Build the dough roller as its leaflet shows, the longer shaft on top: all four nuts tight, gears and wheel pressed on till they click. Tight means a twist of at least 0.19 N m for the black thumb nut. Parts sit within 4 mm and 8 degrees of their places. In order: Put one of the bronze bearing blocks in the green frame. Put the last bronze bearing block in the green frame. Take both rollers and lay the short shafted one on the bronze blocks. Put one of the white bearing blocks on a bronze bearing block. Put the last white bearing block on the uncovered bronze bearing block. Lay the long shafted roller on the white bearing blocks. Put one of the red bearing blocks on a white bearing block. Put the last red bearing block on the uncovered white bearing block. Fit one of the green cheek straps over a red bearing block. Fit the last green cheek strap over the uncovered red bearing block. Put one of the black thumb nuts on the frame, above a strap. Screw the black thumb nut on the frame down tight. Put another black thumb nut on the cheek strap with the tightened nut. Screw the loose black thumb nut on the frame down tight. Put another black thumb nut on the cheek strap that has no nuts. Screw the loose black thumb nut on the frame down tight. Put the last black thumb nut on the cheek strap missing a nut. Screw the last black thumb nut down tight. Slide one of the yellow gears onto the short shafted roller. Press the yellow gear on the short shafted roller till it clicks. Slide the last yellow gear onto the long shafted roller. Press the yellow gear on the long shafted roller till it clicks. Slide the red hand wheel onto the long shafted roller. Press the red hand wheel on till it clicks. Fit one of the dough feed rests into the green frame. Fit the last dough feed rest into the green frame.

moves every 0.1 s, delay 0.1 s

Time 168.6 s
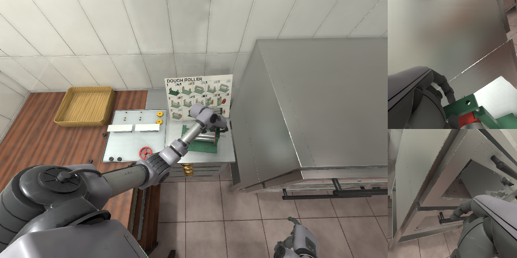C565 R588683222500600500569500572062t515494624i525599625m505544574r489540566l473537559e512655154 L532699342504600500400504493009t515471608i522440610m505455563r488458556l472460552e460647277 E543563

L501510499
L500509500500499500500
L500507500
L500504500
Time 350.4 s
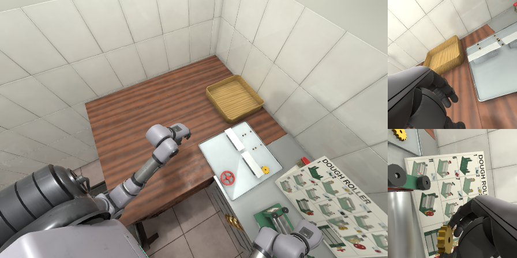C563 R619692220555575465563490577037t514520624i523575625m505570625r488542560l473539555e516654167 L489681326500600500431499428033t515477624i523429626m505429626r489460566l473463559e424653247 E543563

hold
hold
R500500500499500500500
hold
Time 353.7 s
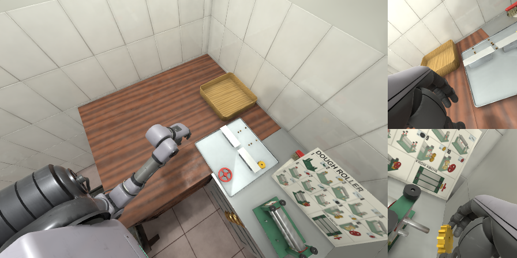C563 R631705186498600503596501529037t514520624i523575625m505569624r488542559l472539553e546633129 L487678329500600500432500427033t515477624i523429626m505429626r489460566l473463559e423651250 E543563

R496503509t501510498i499492499r500501498l500501499
R495505510501501499500t501511498m500497499l500501499
R497507508t501509499i499493499m500498499
R497508507t501507499i500494499m500499499
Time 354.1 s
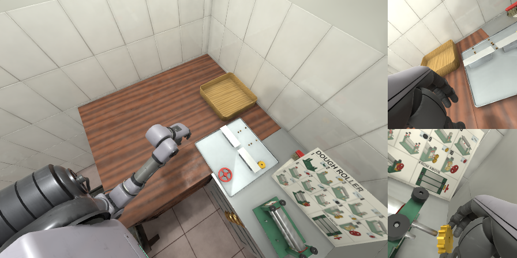C563 R630706190499600504596500527036t514521624i523575626m505569625r488543557l472540552e544636132 L487678329500600500432500427033t515477624i523429626m505429626r489460566l473463559e423651250 E543563

R498507506t502506499i500495499r500500501
R498505503t502504499m500502500r500499502l500499501
R501500498m500502501r500499503l500499502
R503495493
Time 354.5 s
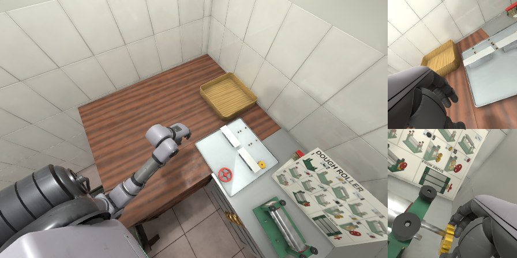C563 R629709192499600504596500527036t514521624i523575626m505568624r488542557l472540552e542639136 L487678329500600500432500427033t515477624i523429626m505429626r489460566l473463559e424651250 E543563

R504491490t501506499m500500501l500499502
R503489490t501508499i500494499m500498499l500500501
R502492493499500501500m500498499r500500499l500500499
R501496498
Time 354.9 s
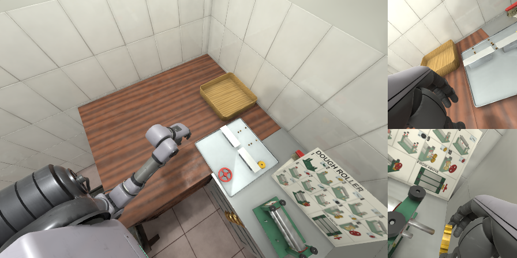C563 R630705188499600504596500527036t514521624i523575625m505569624r488542559l473539554e545635131 L487678329500600500432500427033t515477624i523429626m505429626r489460566l473463559e423651250 E543563

Rt501507499
Rt501506499r500500499
hold
R500503500m500501500
R499510501
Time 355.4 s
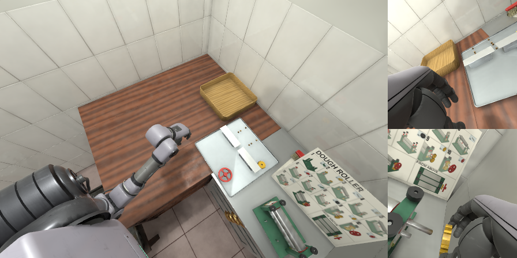C563 R630704187498600503596501527036t514521624i523575625m505568624r488542558l473539553e545634130 L487678329500600500432500427033t515477624i523429626m505429626r489460566l473463559e423651250 E543563

R498517503501500500500r500500501
R498522505502500500500
R497521506505501502500
R496516509510501504500t501507499m500499500r500500499
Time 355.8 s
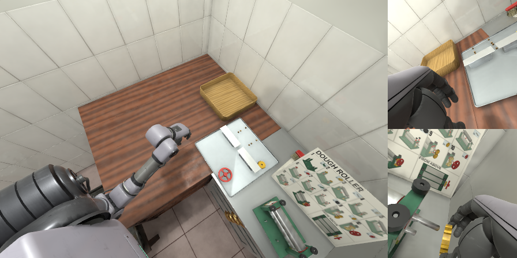C563 R630711189498600504596501527036t514521624i523575625m505569624r488542559l473539553e543638135 L487678329500600500432500427033t515477624i523429626m505429626r489460566l473463559e424651250 E543563

R496509510514500506500t501508499
R495507510515500507500
R495505510515501506500t501509499i499492499m500499500r500501499l500501499
R496504510513501505500t501507499i499493499r500501499
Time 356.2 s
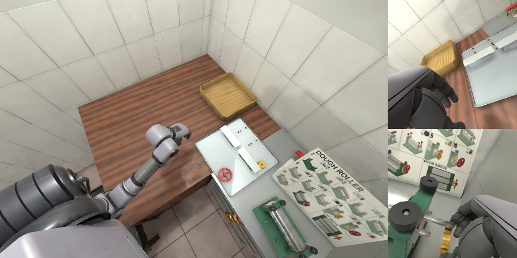C563 R627716194490597522596504527035t514521624i523575625m505568624r488542558l473539553e544638136 L487678329500600500432500427033t515477624i523429626m505429626r489460566l473463559e423651250 E543563

R497502508509500504500t501505499i500494499m500501500
R497501507505500502500r500500501l500500501
R498500505t502504500m500502501r500499502l500499501
R498500504i500495500l500499502
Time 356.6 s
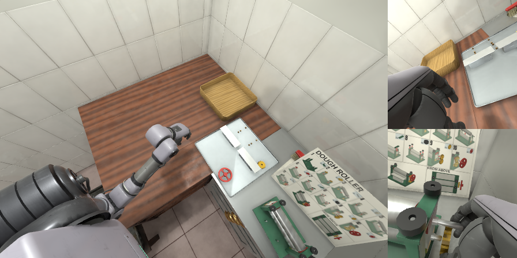C563 R626717198485592536596505527036t514521624i523575625m505568624r488543557l472540552e545638136 L487678329500600500432500427033t515477624i523429626m505429626r489460566l473463559e423651250 E543563

Rt502506499
R499500501t501506499m500499500
Rt501505499r500500501
Rm500500499
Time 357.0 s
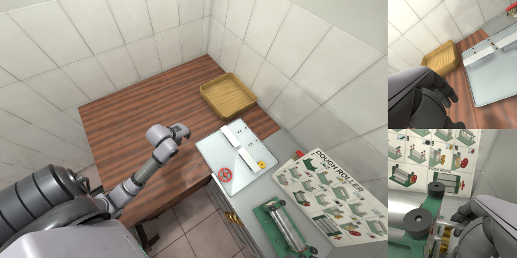C563 R625717199485592536596505527037t515521624i523576626m505570625r488542559l473539554e545638137 L487678329500600500432500427033t515477624i523429626m505429626r489460566l473463559e423651250 E543563

hold
Rm500501500
R499500502
R499500503
R498500504
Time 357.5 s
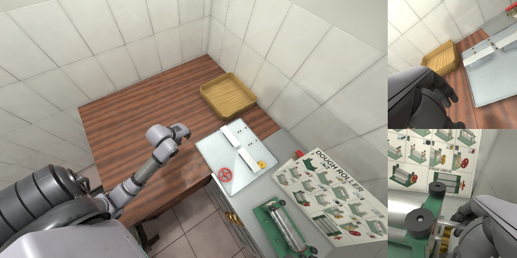C563 R625717199485592536596505527037t515521624i523575626m505570624r488542560l473539554e544639137 L487678329500600500432500427033t515477624i523429626m505429626r489460566l473463559e423651250 E543563

R499500503
hold
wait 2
Rt500502500i500497500
Rt499500500i500499500
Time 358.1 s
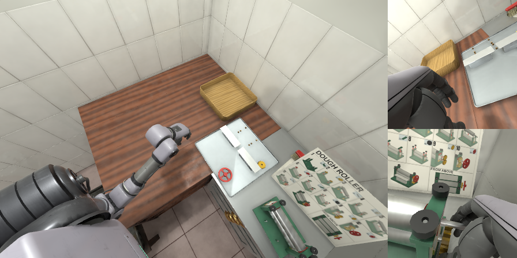C563 R625717200485592536596505527037t515521624i523575626m505570625r488542560l473539554e544639138 L487678329500600500432500427033t515477624i523429626m505429626r489460566l473463559e423651250 E543563

Rt500499500i500501500m500501500
hold
Rt501499500i500501500m500502500
Rt500499500i500502500m500502500
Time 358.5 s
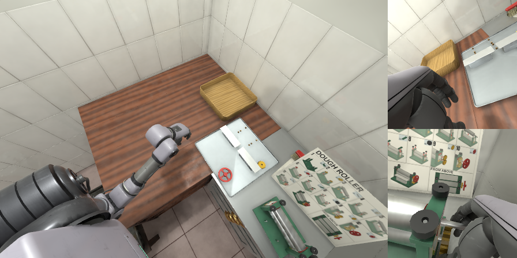C563 R625717200485592536596505527039t514519624i523577626m505571625r488542560l473539554e544639138 L487678329500600500432500427033t515477624i523429626m505429626r489460566l473463559e423651250 E543563

Rt500495500i500505500m500506500
Rt500493500i501506499m500509500r500499503l500499503
Ri500504499r500499505l500499504
Rm500505501r500499505l500499504
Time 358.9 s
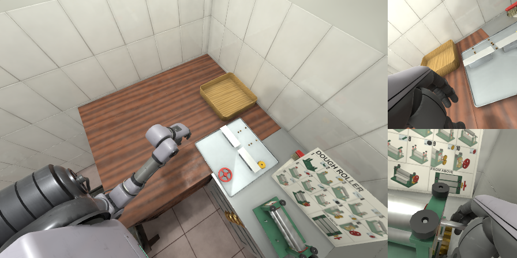C563 R625717200485592536596505527048t514515624i524581626m505576625r488541560l473539555e544639138 L487678329500600500432500427033t515477624i523429626m505429626r489460566l473463559e423651250 E543563

Ri500499500
Ri500499500l500500502
Rr500500501
Rl500500501
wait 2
R501500498
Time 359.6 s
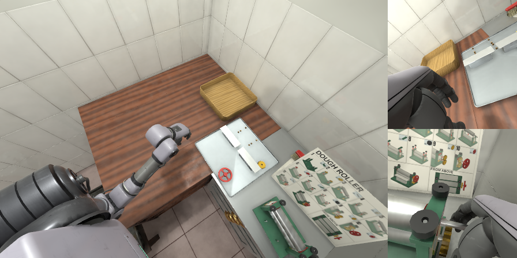C563 R625717200485592536596505527055t514512624i524581625m505581626r489540566l473538560e544639138 L487678329500600500432500427033t515477624i523429626m505429626r489460566l473463559e423651250 E543563

R502500494
R503500491
R504500491
R504500494
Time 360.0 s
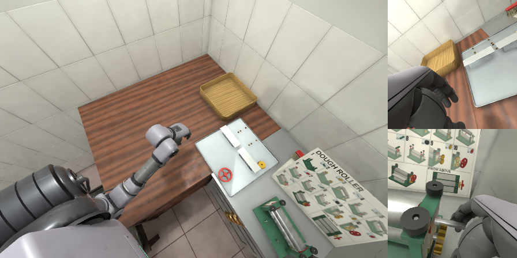C563 R626717198485592536596505527055t514512624i524581625m505581626r489540566l473538560e545638136 L487678329500600500432500427033t515477624i523429626m505429626r489460566l473463559e423651250 E543563

R501500497
R500500499
hold
hold
Rt501504500i500497500m500496500
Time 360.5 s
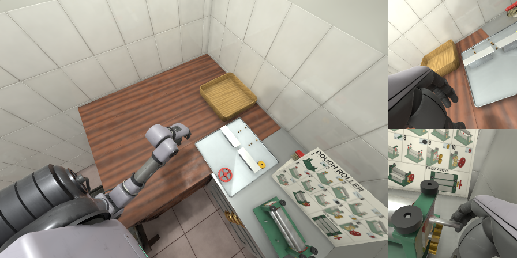C563 R626717196485592536596505527055t514512624i524581625m505581626r489540566l473538560e546637135 L487678329500600500432500427033t515477624i523429626m505429626r489460566l473463559e423651250 E543563

Rt501507500i499493500m500493500
R499500501500501501500t500510500i499490500m500490500
Rt500511500i499489500m500489500
Rt500510500i499489500m500489500
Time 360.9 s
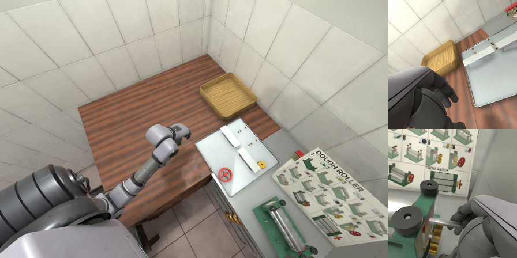C563 R626717197485592536596506526039t515519624i523573625m505573626r489540566l473538560e546637135 L487678329500600500432500427033t515477624i523429626m505429626r489460566l473463559e423651250 E543563

R500500500499501500500t500509500i500495500m500494500
Rt500503500i500495500m500496500
R499501501500501501500i500499500
R499501501500501501500t501505498i500495499m500495498r500500499l500500499
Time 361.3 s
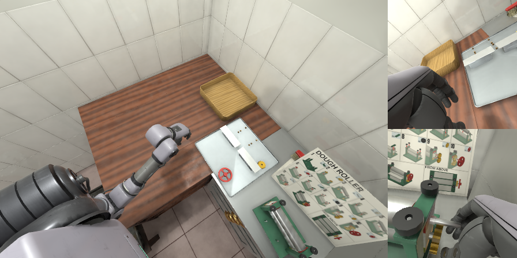C563 R626717197485592536597506525022t515528624i522565625m505565626r489540566l473538560e545638136 L487678329500600500432500427033t515477624i523429626m505429626r489460566l473463559e423651250 E543563

R499500501499501500500t500501500i500499500m500499500r500499500l500499500
R500500501499501500500t500503499i500498499m500499499
R500500500t500508498i500496499m500497499r500500498l500500498
R500500500500501501500t500500501i500501500m500501500r500500501l500501500
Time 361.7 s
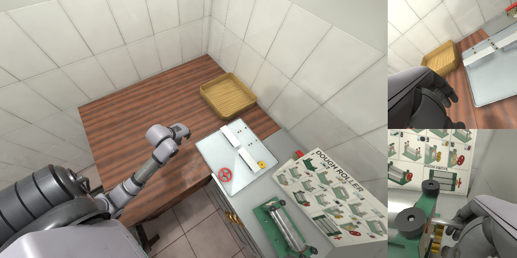C563 R626718197485592535597507523017t515531624i522562625m505562625r489540566l473537559e545638136 L487678329500600500432500427033t515477624i523429626m505429626r489460566l473463559e423651250 E543563

R499500501t500498501i500502501m500502501r500500501
R498500505499501500500
R496501508l500500501
R496501510
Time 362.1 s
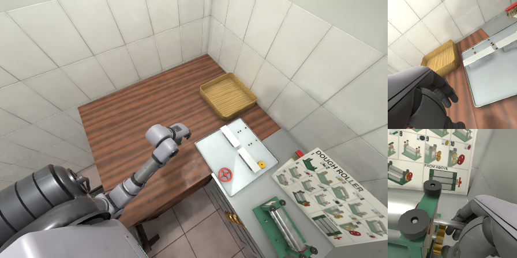C563 R625718198485593535597508522018t515531624i522564625m505563625r489540566l473538559e544639137 L487678329500600500432500427033t515477624i523429626m505429626r489460566l473463559e423651250 E543563

R495501510t500499500
R495502511
R494502512t501498501
R494503512t502497501
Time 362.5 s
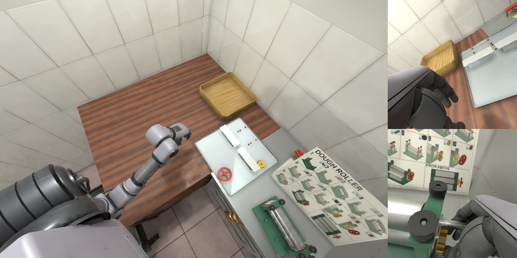C563 R624718200485593533597508521017t513531624i522564625m505564625r489540566l473538560e543640139 L487679329500600500432500427033t515477624i523429626m505429626r489460566l473463559e423651250 E543563

R494503513t503497501
hold
Rt503496501
Rt504496501
hold
Rt504496501
hold
R494503512t505495501
R496502508
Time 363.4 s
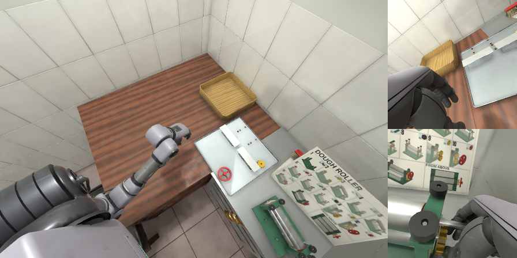C563 R624718200486593533597508521018t514531624i522564625m505564625r489540566l473538560e542641140 L488679329500600499432500427033t515477624i523429626m505429626r489460566l473463559e423650250 E543563

R498500502
R501491496500499500500t505495501
R504481492496500498500
R505474491494500497500
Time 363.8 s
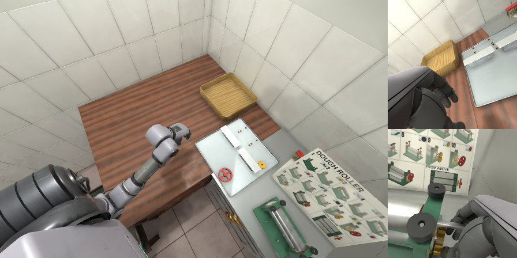C563 R625715198486593533597507521021t517527625i522564625m505564625r489540566l473538560e543639137 L487678329500600500432500427033t515477624i523429626m505429626r489460566l473463559e423651250 E543563

R502477494494500498500t499501500
R500486498496500499500t497503500
Rt497504499
Rt498503499
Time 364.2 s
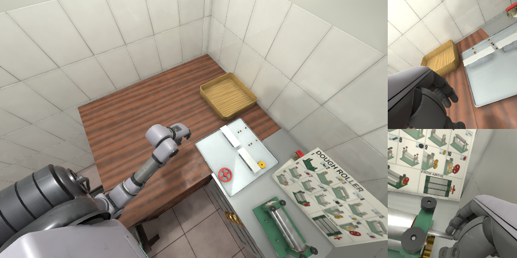C563 R626707195489596526598506520021t517528625i522564625m505564625r489540566l473538560e545635131 L487678329500600500432500427033t515477624i523429626m505429626r489460566l473463559e423651250 E543563

hold
R500499500t499498500i500502500m500502500
R500492500t499495500i500505500m500505500
R500483500t500491500i501508500m500509500
R501473499t500489500i501510500m500511500
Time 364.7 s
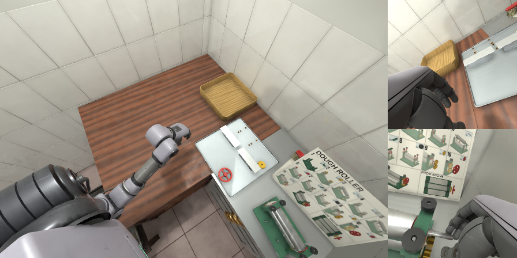C563 R626706196488596526598506521022t515528624i522566625m505565625r489540566l473538560e545634130 L487678329500600500432500427033t515477624i523429626m505429626r489460566l473463559e423651250 E543563

R501468500t500489500i501511500m500511500
R500470500t500491500i501509500m500509500
R499478501m500505500
R499489500
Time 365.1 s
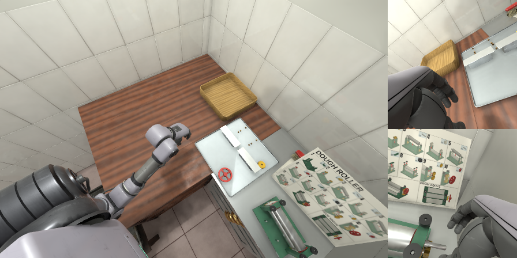C563 R626694196489596526598506520047t515516624i523578625m505578625r489540566l473538560e550626122 L487678329500600500432500427033t515477624i523429626m505429626r489460566l473463559e423651250 E543563

hold
hold
hold
hold
B503504500
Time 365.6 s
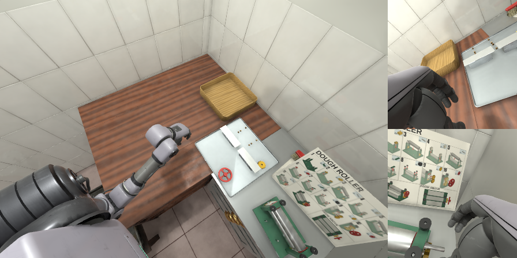C563 R626691196488596526598506521052t515513624i524580625m505580625r489540566l473538560e552623120 L487678329500600500432500427033t515477624i523429626m505429626r489460566l473463559e423651250 E543563

B509511500
R500500502 B515520500
B521528500
B526535501
